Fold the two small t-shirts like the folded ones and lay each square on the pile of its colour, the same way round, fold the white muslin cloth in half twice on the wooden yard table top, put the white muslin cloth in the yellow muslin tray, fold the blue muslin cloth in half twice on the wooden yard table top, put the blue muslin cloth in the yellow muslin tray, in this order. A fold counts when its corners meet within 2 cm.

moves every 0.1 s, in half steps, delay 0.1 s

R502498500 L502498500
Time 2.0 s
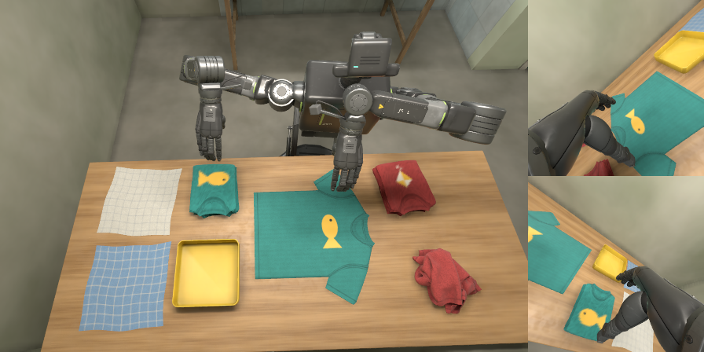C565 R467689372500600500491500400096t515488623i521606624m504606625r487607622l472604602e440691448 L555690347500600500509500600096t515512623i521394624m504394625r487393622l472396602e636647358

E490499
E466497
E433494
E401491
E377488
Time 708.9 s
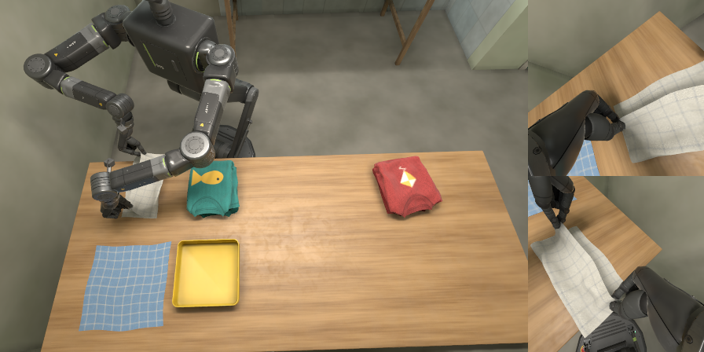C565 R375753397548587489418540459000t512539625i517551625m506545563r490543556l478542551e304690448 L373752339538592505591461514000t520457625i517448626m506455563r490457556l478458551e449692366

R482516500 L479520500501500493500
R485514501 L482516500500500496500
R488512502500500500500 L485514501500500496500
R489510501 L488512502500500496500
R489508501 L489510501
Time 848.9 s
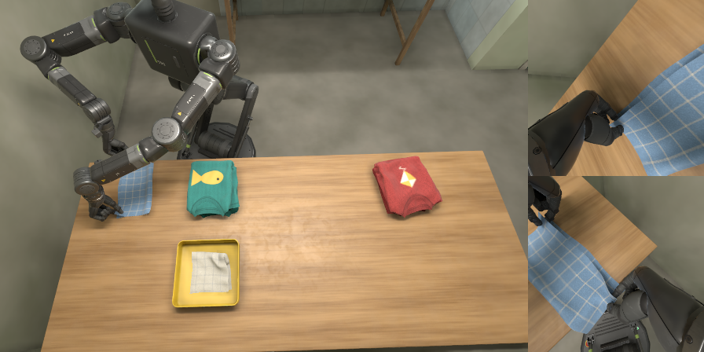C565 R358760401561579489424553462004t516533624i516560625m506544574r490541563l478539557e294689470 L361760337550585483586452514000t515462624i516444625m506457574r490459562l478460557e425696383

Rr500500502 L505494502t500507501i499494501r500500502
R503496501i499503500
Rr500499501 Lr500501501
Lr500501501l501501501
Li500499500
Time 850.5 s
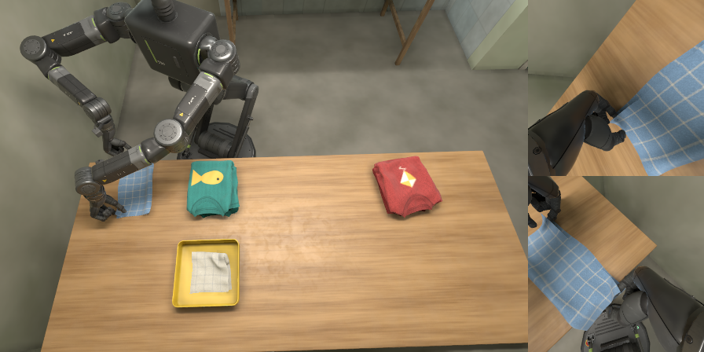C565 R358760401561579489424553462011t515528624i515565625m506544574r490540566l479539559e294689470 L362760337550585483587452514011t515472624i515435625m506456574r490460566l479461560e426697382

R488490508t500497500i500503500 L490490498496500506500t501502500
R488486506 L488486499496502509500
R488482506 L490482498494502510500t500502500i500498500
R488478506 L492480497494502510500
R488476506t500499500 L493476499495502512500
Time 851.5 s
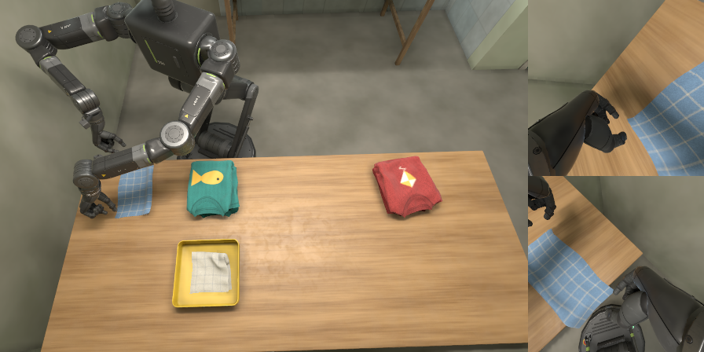C565 R351751404561579489424553462017t515524624i515569625m506544574r490540566l479539559e291684477 L356752336536590474593467515017t515475624i515431626m506456574r490460566l479461560e433695378

R500486500 L503486501
hold
R503496501
hold
hold
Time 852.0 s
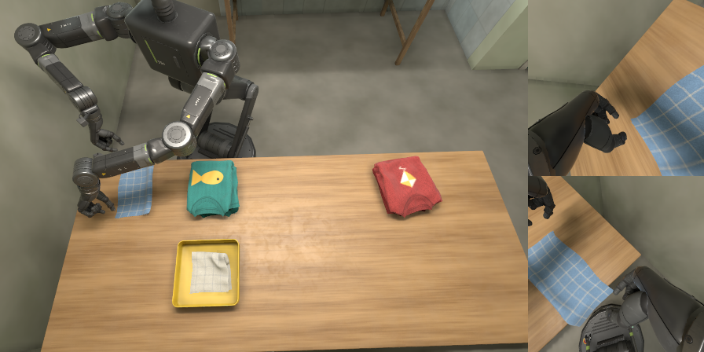C565 R351749404561579489424553462017t515524624i515569625m506544574r490540566l479539559e291683478 L355749336534590474594469515017t515475624i515431626m506456574r490460566l479461560e434694378

R503492501498498505500 L507492505500496504500
R504488500495496512500 L509484509503492510500
R507486501492494515500 L513482509504490512500
R507484501490494516500e503486489 L513482512504490512500
R504484500490494516500e503486489 L513482512505490513500
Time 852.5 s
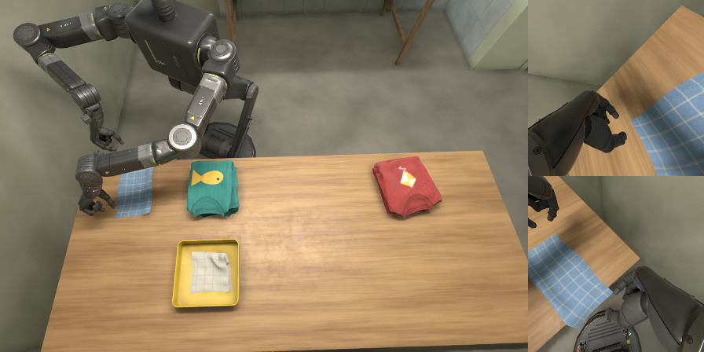C565 R351747404554583488422545457017t515524624i515569625m506544574r490540566l479539559e291682477 L357747337530593477595475520017t515475624i515431626m506456574r490460566l479461560e439694376

R505484502490492516500e503488492 L513480512505490513500e534496487
R507482501489492517500 L516478514505488515500
R509480500487490518500 L517476516504486516500
R507482501486490521500 L518478518505486518500
R506484499484490522500 L519480520504486521500
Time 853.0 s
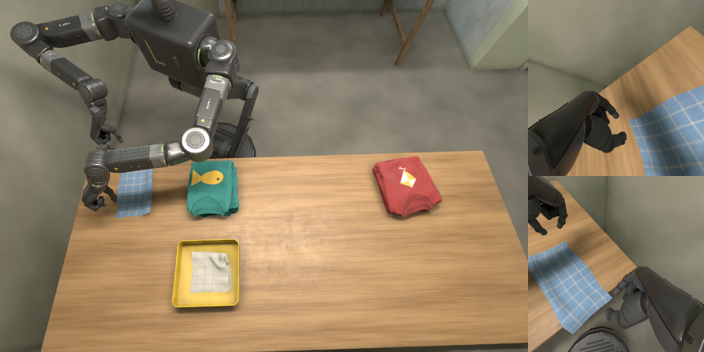C565 R352743403542589482420527447017t515524624i515569625m506544574r490540566l479539559e292679474 L360742341519597483595487529017t515475624i515431626m506456574r490460566l479461560e449694372

R506486499482490523500 L521482523505484522500
R507486501482488523500 L522486525506482524500
R507488501481488521500 L523490527504482525500
R506492499480488522500e505502488 L523492528503482528500
R506494499478486523500e505504488 L525496532503482528500
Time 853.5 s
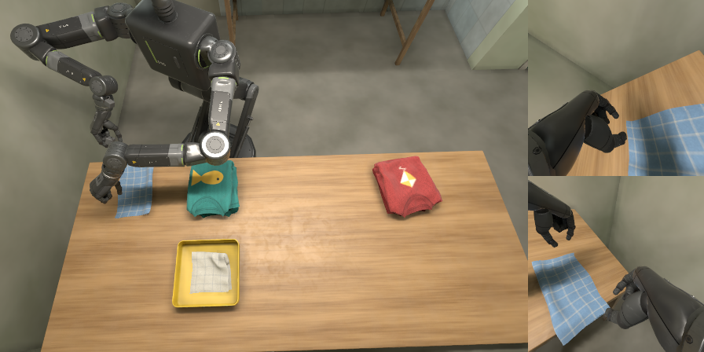C565 R353740403526592471423502437017t515524624i515569625m506544574r490540566l479539559e293679472 L364739348499599488590506543017t515475624i515431626m506456574r490460566l479461560e463699371

R506494499478486523500 L526496534501482529500
R507496501478486523500 L526498538501482529500
R504494500477486521500 L526496538500484531500
R504496500477486521500 L525500541498484530500
R504496498476486519500e504510495 L525500541498484530500
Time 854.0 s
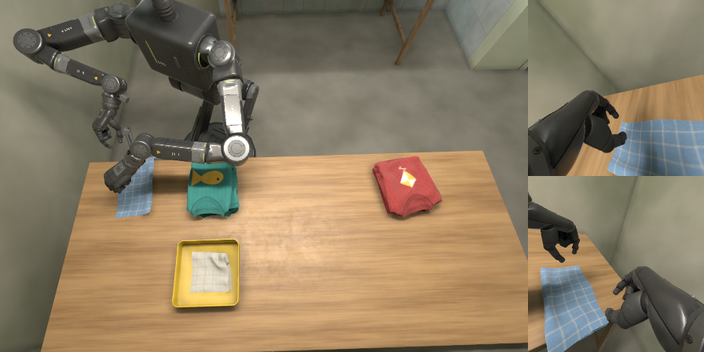C565 R353739402512588455434473430017t515524624i515569625m506544574r490540566l479539559e294681469 L370738357474596487577528557017t515475624i515431626m506456574r490460566l479461560e479708374

R505498497478486518500 L524500542497486529500
R504498498477488516500 L525500541494486528500e541542533
R504498498479488515500 L523500540493488526500
R504498498480488513500 L523500540493488526500
R504500498481488512500e495528516 L520500539492490524500
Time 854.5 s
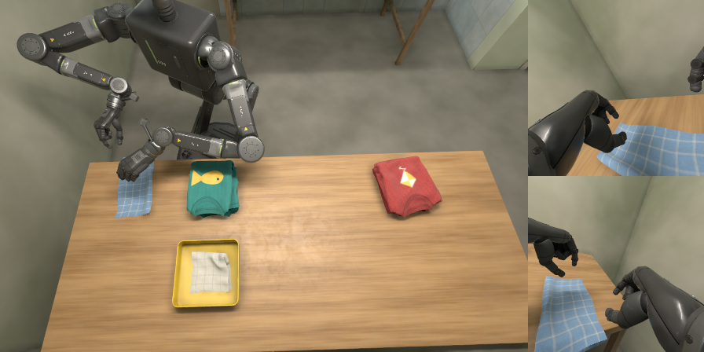C565 R354738400505579439449450430017t515524624i515569625m506544574r490540566l479539559e294685469 L375738367453585478559549564017t515475624i515431626m506456574r490460566l479461560e490720383

R502500499481488512500e492534524 L519500537491490522500
R499498498482490509500 L517500534490492521500
R501498497484492508500e495526521 L516500532489492519500
R503498496486492507500 L515502530490494516500
R501500497488492506500e497524521 L513502529492494515500
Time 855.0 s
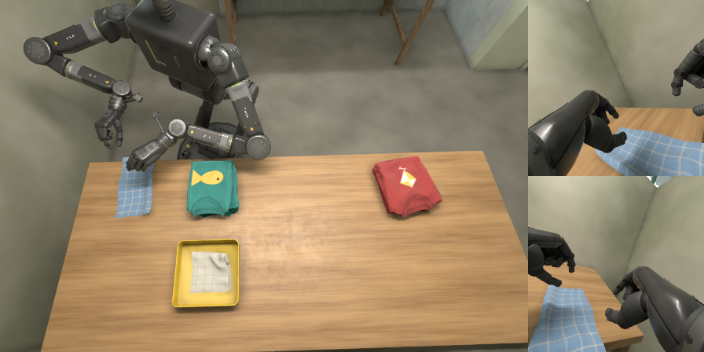C565 R354738399505569428460435435017t515524624i515569625m506544574r490540566l479539559e293692474 L380737375439573468543564564017t515475624i515431626m506456574r490460566l479461560e497732393

R501500497489492505500 L512502528491494513500
R499500498489494505500 L511500526493496513500
R501500497489494505500 L512500523493496513500
R502500499491494505500e497512513 L511500521492496511500
R502500499 L507500514
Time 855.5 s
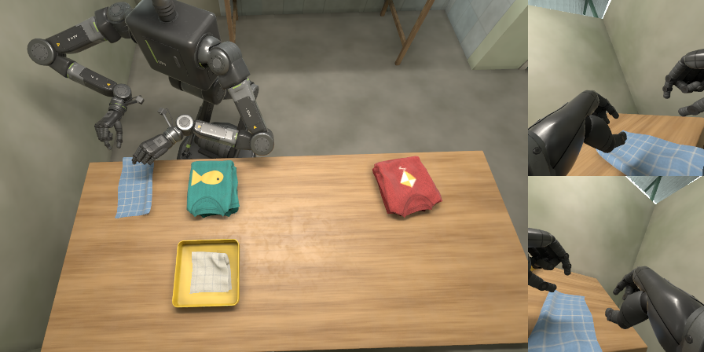C565 R354738398506562422468427440017t515524624i515569625m506544574r490540566l479539559e292695477 L383738382433563460532573561017t515475624i515431626m506456574r490460566l479461560e500739403

R500500500498498501500
hold
hold
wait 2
R500498500 L498498501
R499498498 L497500499
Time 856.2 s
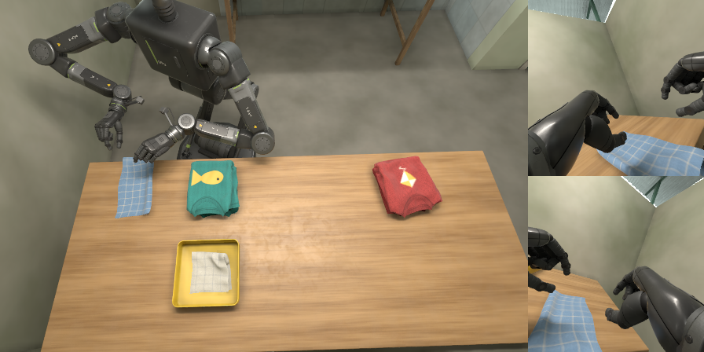C565 R354738398506561421469426440017t515524624i515569625m506544574r490540566l479539559e292697479 L383738383432561459531574560017t515475624i515431626m506456574r490460566l479461560e501740405

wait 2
R500498500
hold
B499497503
B496489512
B491478526
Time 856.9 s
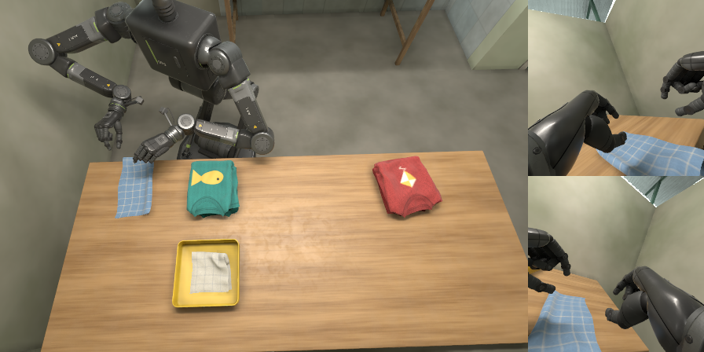C565 R354738397507561421470426440017t515524624i515569625m506544574r490540566l479539559e292697479 L383738383432561459531574560017t515475624i515431626m506456574r490460566l479461560e500740406

R495498507499500498500 B487467539
B484457550
B482448560
L498498501 B480442567
R499498498 B479439571
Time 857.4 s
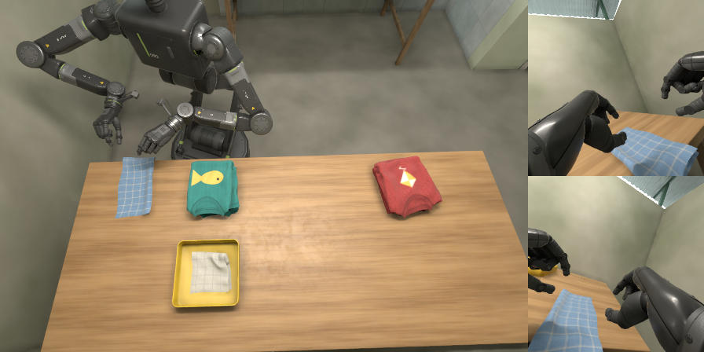C565 R354738403519561423479426436017t515524624i515569625m506544574r490540566l479539559e280696474 L385738393439561449521574564017t515475624i515431626m506456574r490460566l479461560e497741433

B479439571
B479440569
B481444564
B483452556
B486461546
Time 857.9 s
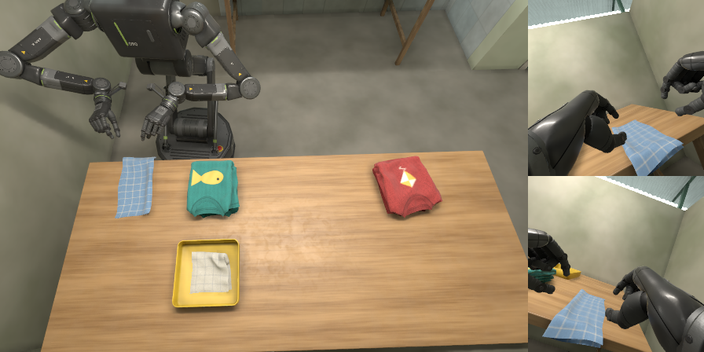C565 R351737411538561430496426433017t515524624i515569625m506544574r490540566l479539559e262697460 L384737410455561435504574567017t515475624i515431626m506456574r490460566l479461560e483740477

B489471535
B493482521
R506500498
hold
hold
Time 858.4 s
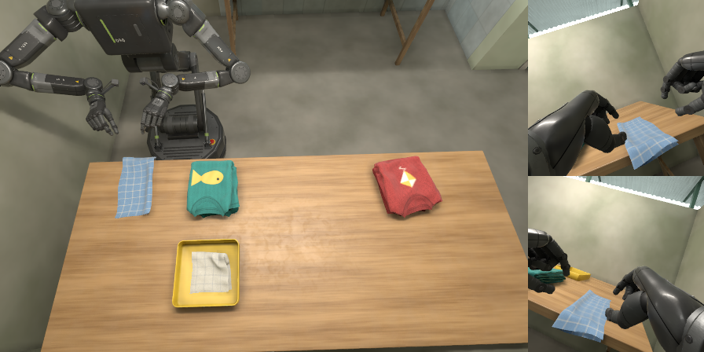C565 R350737414546561435503426433017t515524624i515569625m506544574r490540566l479539559e256697453 L382738416462561430497574567017t515475624i515431626m506456574r490460566l479461560e473740495

hold
hold
hold
hold
hold
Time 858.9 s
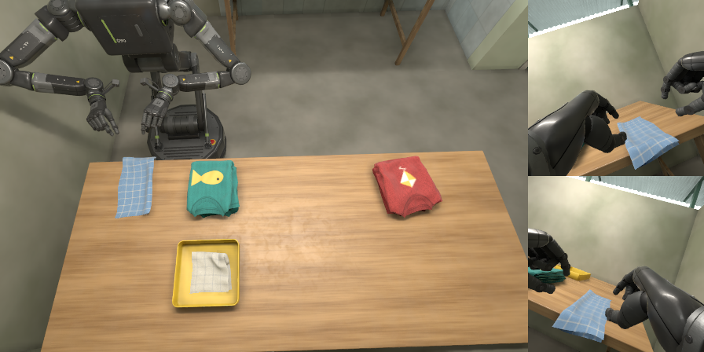C565 R350738414546561435503426433017t515524624i515569625m506544574r490540566l479539559e256697453 L382738416462561431497574567017t515475624i515431626m506456574r490460566l479461560e473740494

R502500500i500501500 L500500500
R502508498496500500500t500498500i500502500 L498508498496500500500t500502500i500498500
R504516496494500500500t500497500i500503500 L494518496494502502500
R506522494492500500500t500497500i500503500 L492524494492502502500t500503500i500497500
R508522494490500497500t500497500i499503500 L490526493490502501500
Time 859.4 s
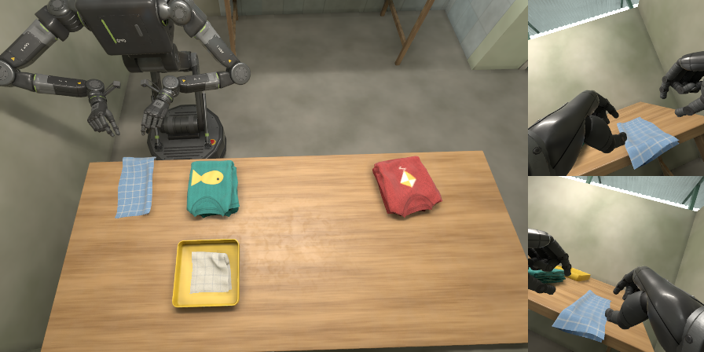C565 R351739413546559434503425434019t515523624i515570625m506544574r490540566l479539559e256698453 L382740415462559429497576565019t515477624i515429626m506456574r490460566l479461560e472741495

R506524494490498497500t500497500i499503500 L490526493490502501500t500503500i499497500
R506522494490498499500i500503500 L492526494492502500500
R506524494492500500500t500497500i500503500 L492526494490502499500t500504500i500497500
R506526494490500499500 L494530494490502499500t500502500
R504528494490500499500t500498500i500502500 L496530492490502501500t500503500i500497500e490508507
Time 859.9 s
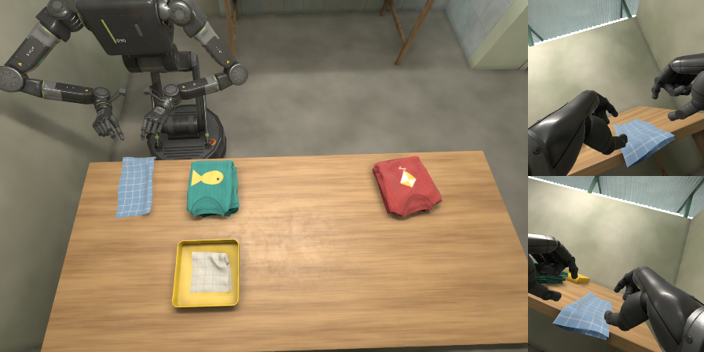C565 R352746412547553429503419441026t515519624i515575625m506544574r490540566l479539559e260705452 L379747413460553425498581559024t515480624i515426626m506456574r490460566l479461560e469745499

R502530494490500499500t500498500i500502500 L498530492490500501500e490508503
R500532492490500499500 L498534492490500499500t500504500i500497500
R500538492488500499500t500498500i500502500 L500538492488500499500t500502500i500499500
R500538492488500499500e513538511 L502538492488500499500t500504500i500497500
R500540492488500499500t500498500e511544517 L500538492488500499500t500502500i500498500
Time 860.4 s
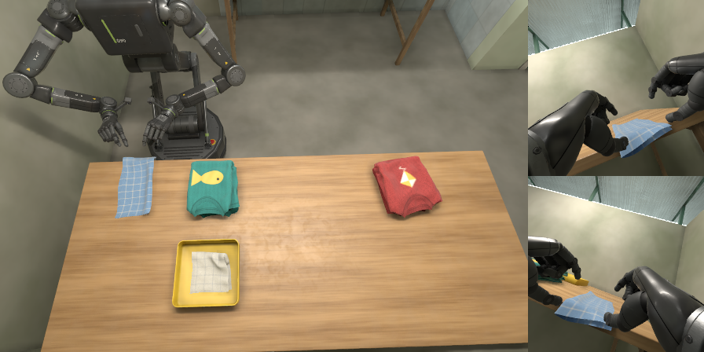C565 R353754409547546424502414449030t515516624i515578625m506544574r490540566l479539559e264712452 L379755411460545421498586550030t515484624i515422626m506456574r490460566l479461560e466748501

R500536492488500499500e513538513 L500536492488500499500t500504500i500496500
R501534490490500499500 L501532490488500499500t500502500i500498500
R501524486492500500500 L501526488492500500500i500498500
R501518484492500500500 L501520482494500500500t501501500
R501510476494500500500 L503512474494500500500
